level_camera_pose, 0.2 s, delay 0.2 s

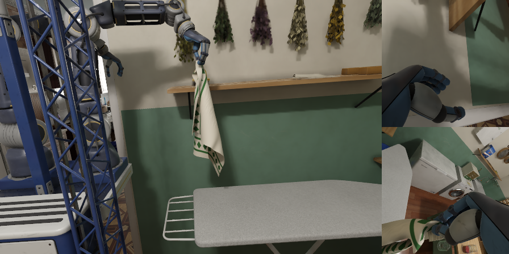R 47 -49 799, 0 100 0, 81 0 -59, 0, tips 12 27 103, 17 36 103, 4 35 104, -11 39 102. L -397 -38 1112, -17 97 19, -73 0 -68, 46, tips 12 -10 105, 18 -69 105, 3 -69 105, -10 -69 102. Camera 1470, -2 24 97, 100 7 0
R512488450500600500581500441000t500500500i500500500m500500500r500500500 L401490528483597519427500432046t500500500i500500500m500500500r500500500

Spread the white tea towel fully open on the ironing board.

R510491456500600500566500425000t506535481i496481488m501492495 L409505531481594528411496456046
